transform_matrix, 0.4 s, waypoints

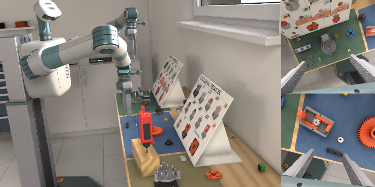R 478 -83 78, 0 0 -100, 32 -95 0, 84. L 484 320 311, 0 -1 -100, 1 -100 1, 128. Base. Camera 716 -1596 606, -10 96 -28, 99 9 -6
right matrix: 0.947 0.321 0.004 0.478 0.321 -0.947 0.002 -0.083 0.004 0.000 -1.000 0.078; gripper: 0.084
left matrix: 1.000 0.009 0.001 0.484 0.009 -1.000 -0.006 0.320 0.001 0.006 -1.000 0.311; gripper: 0.128
base: 0.000 0.000 0.000

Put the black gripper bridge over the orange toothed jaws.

right matrix: 0.993 0.119 -0.004 0.474 0.119 -0.993 0.001 -0.113 -0.004 -0.002 -1.000 0.028
left matrix: 1.000 0.010 0.000 0.484 0.010 -1.000 -0.004 0.320 0.000 0.004 -1.000 0.311
